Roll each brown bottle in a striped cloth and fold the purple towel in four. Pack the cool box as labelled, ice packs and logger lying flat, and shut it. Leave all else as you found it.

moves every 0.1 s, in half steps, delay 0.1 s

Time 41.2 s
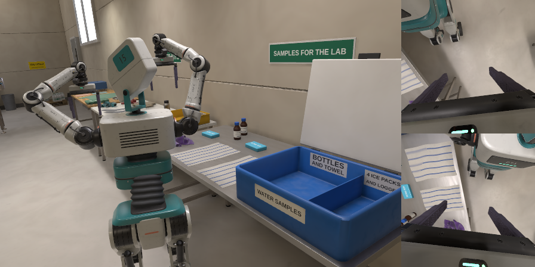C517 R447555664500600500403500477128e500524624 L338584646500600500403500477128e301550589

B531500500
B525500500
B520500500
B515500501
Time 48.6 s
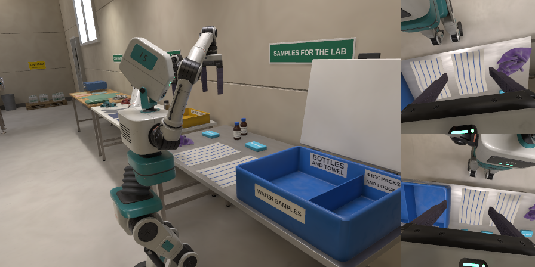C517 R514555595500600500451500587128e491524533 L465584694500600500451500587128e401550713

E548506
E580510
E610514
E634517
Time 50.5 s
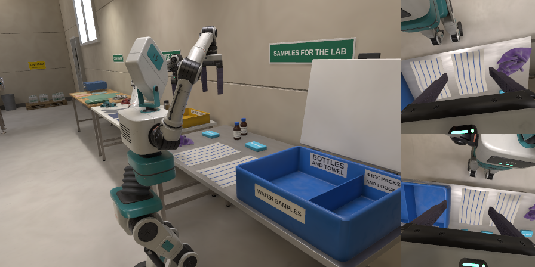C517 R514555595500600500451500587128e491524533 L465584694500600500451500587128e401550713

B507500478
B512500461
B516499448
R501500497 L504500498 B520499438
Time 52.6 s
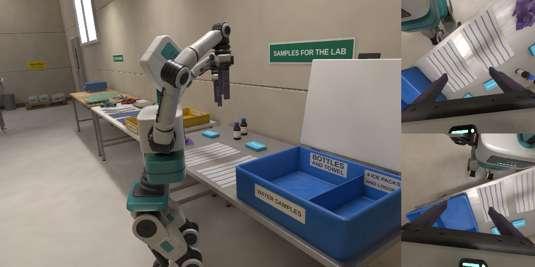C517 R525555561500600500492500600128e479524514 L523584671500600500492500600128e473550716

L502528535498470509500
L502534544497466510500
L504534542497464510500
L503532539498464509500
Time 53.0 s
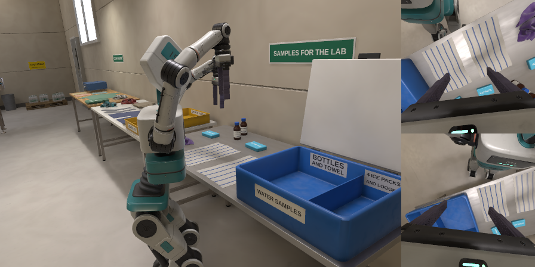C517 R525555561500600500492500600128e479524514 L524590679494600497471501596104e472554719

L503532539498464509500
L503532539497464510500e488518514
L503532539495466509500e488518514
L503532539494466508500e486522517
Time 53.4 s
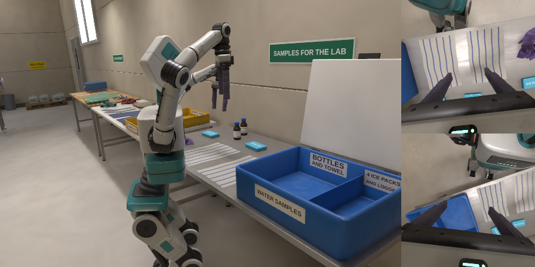C517 R525555561500600500492500600128e479524514 L524597687488599492446500584100e471559722

L503532539494464508500
L505532538494464508500
L506532536494466508500
L506532539493466505500
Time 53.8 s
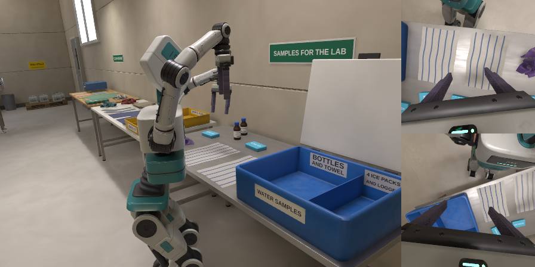C517 R525555561500600500492500600128e479524514 L525604696485597483425500567100e468564726

L506532539493464505500
L506532539492464506500
L507532538490464505500
L507532538492464504500
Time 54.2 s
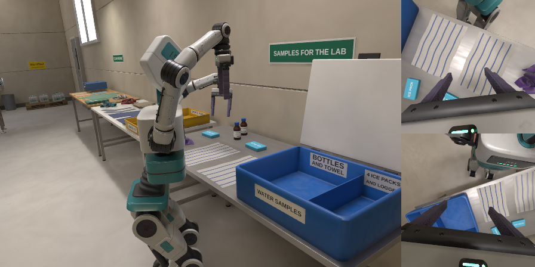C517 R525555561500600500492500600128e479524514 L527611704487595473410500544100e465570729

L507530538493466502500
L507530538490466502500
L509532539490464502500
L509532539492464501500
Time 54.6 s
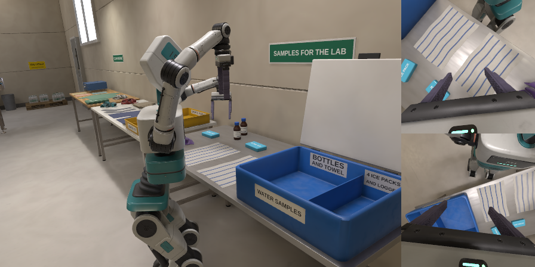C517 R525555561500600500492500600128e479524514 L528618713493593464402500518100e462576731

L509532539490466499500
L509530539490466499500
L512530539490464499500
L512528539490464497500
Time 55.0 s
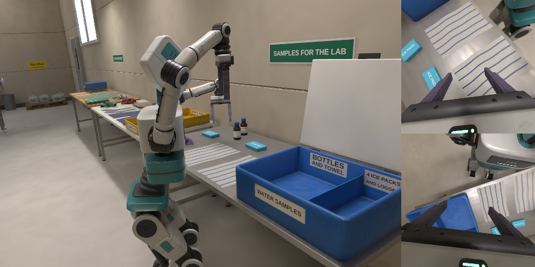C517 R525555561500600500492500600128e479524514 L531625721504590456400500492100e458581733

L510526537490466497500
L512526536490466497500
L514524536490464497500
L513522537488464495500
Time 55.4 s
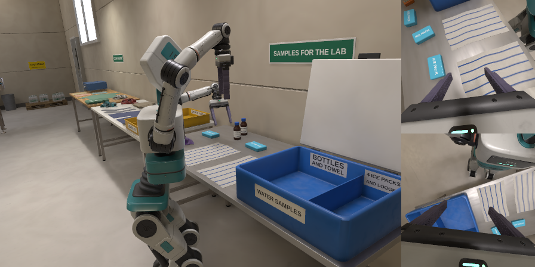C517 R525555561500600500492500600128e479524514 L533631729518586451406500465100e453586735

L513522537490466494500
L513524537491466492500
L515522539491466492500
L515522539491466492500
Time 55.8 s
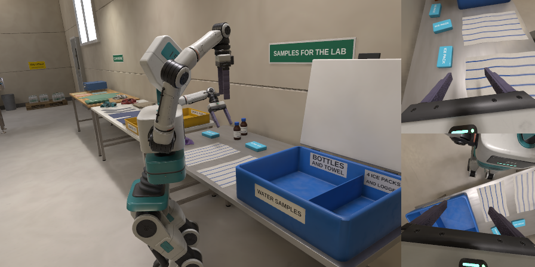C517 R525555561500600500492500600128e479524514 L537636739537580452421500439100e447592735

L513522540491464492500
L513520540491464489500
L513520540492466488500
L513522540493466489500
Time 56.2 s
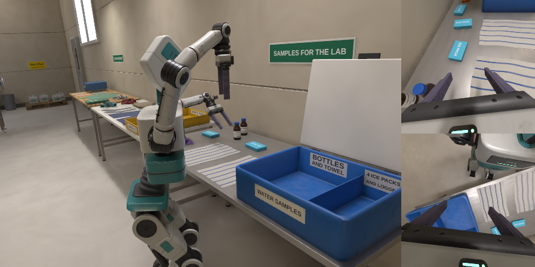C517 R525555561500600500492500600128e479524514 L540640746552574457437500422100e442596735

L512522542493464489500
L512520542493464489500e471532494
L511520543496466489500
L514520543498466487500
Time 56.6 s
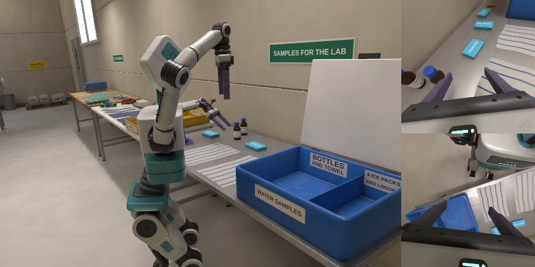C517 R525555561500600500492500600128e479524514 L542645755568567470460500409100e435602734

L511524543496466489500
L509522545498466487500
L511522546499464486500
L509520545499464486500
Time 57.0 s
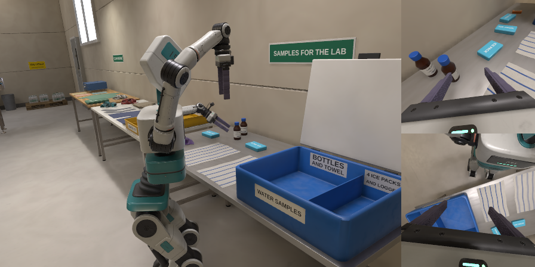C517 R525555561500600500492500600128e479524514 L545650765579560488485500401100e429606732

L509520545500466487500
L508520546500466487500e488510495
L506520542502468488500e494508498
L504510527501480493500
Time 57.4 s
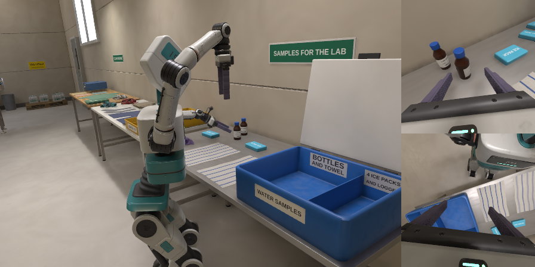C517 R525555561500600500492500600128e479524514 L547654775585552509511500401100e425609731

hold
hold
hold
L512508502
L523514504
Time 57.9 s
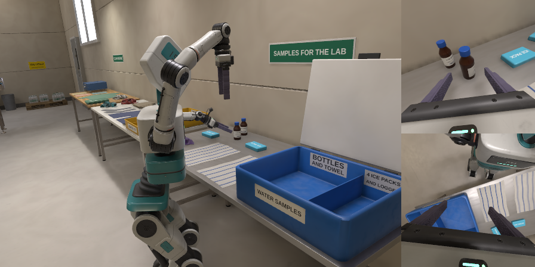C517 R525555561500600500492500600128e479524514 L547655777585550514517500401100e425609731

L537520505e541476514
L545526506e552464515
L539522507e555458515
L532518509
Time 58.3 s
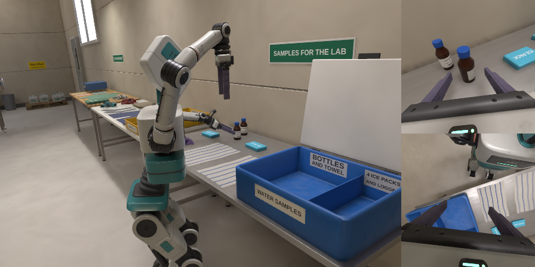C517 R525555561500600500492500600128e479524514 L555659778585550514516500401100e434605734

L528518508
L528518508500498500500
L526516506
L523512504
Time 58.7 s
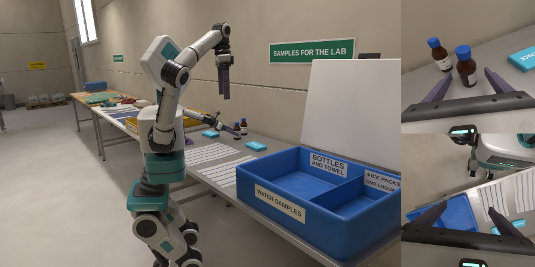C517 R525555561500600500492500600128e479524514 L561663780585550514517500401100e446596735

L514508502
L507502501
hold
hold
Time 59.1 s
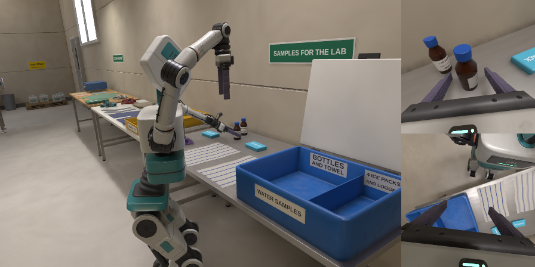C517 R525555561500600500492500600128e479524514 L564665780585550515517500401100e451595735

hold
L500502500500500500492
hold
L500500500
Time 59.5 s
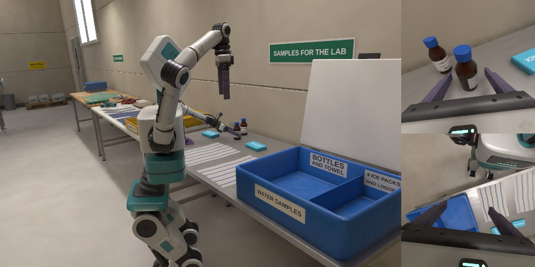C517 R525555561500600500492500600128e479524514 L565665780585550515517500401100e452595735

hold
L497500500500500500492
hold
L500500500500500500492
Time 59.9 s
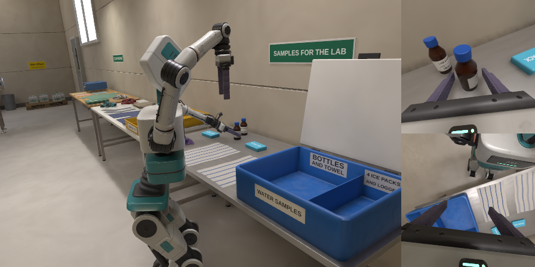C517 R525555561500600500492500600128e479524514 L564665780585550515517500401084e451595735

hold
L501500498500500500492
L500500500
L500500500500500500492
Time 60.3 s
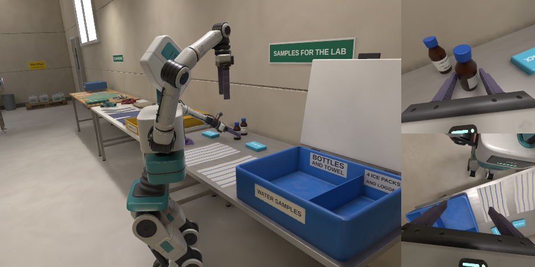C517 R525555561500600500492500600128e479524514 L564665780585550515517500401068e451595735

hold
L500500500500500500492
hold
L500500500500500500492
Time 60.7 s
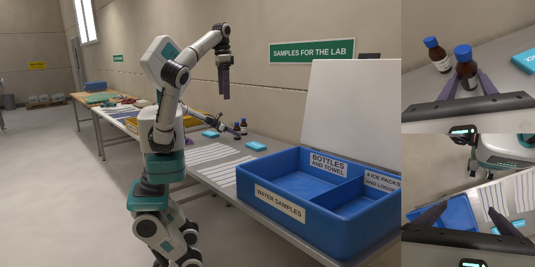C517 R525555561500600500492500600128e479524514 L564665780585550515517500401055e451595735

hold
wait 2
L497482497499502502500
L495466493499504504500
L496456486499506504500
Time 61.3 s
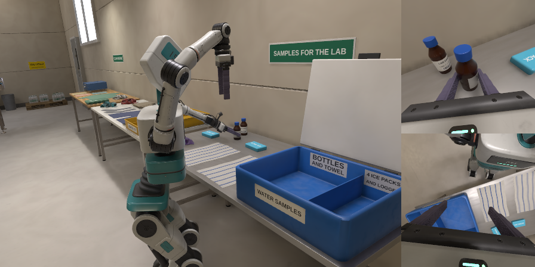C517 R525555561500600500492500600128e479524514 L564665780585551514516500401055e450594735

L493460481499506507500
L493464481498506509500
L491466474498508512500
L489466454500514516500
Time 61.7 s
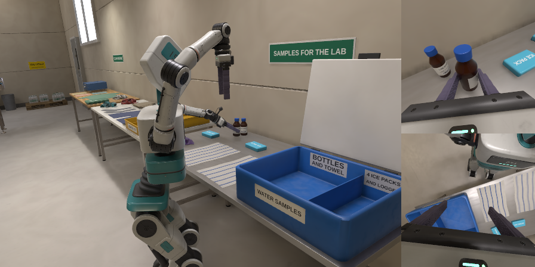C517 R525555561500600500492500600128e479524514 L563656776582556510512500401055e444596735

L489468438500518521500e489500501
Re500498497 L488476424501520524500e500488500
L487482416501522524500e503490503
L487488413501524527500
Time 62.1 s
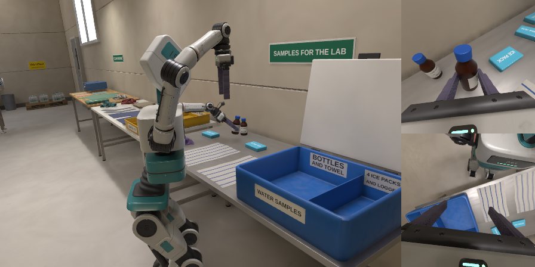C517 R525555561500600500492500600128e479523514 L560650764574568500500500400055e441597735

L490484413502524525500
L488486409502524525500
L488486409502524525500
L488486412505526525500
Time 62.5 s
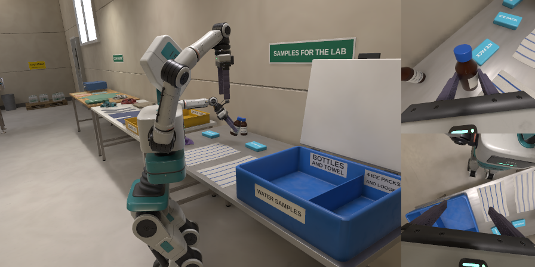C517 R525555561500600500492500600128e479524514 L557647743555582489480500402055e446593735

L487486413508526525500
L486488415508524525500
L486486415508522525500
L486486415509522526500
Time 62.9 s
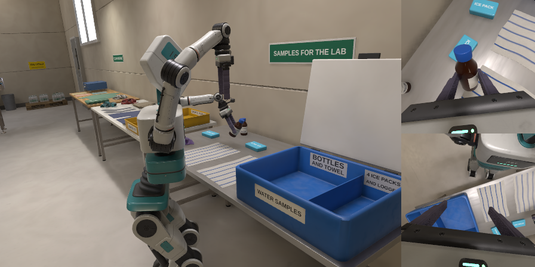C517 R525555561500600500492500600128e479524514 L554645726539591486465501407055e453589735

L484488416511524525500
L486494417512522523500
L486500417513520522500
L484504416513520522500
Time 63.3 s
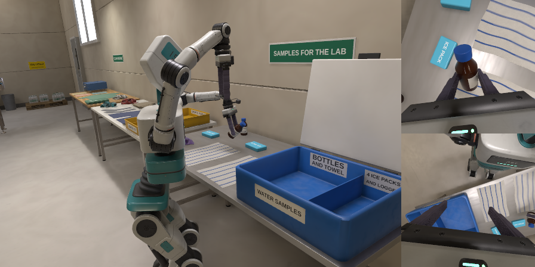C517 R525555561500600500492500600128e479524514 L551643708519598490449500414055e465582732

L483510418512520520500e561468471
L483514418513518519500e564468465
L485518419516518519500e570472457
L485520419517518520500e577478450
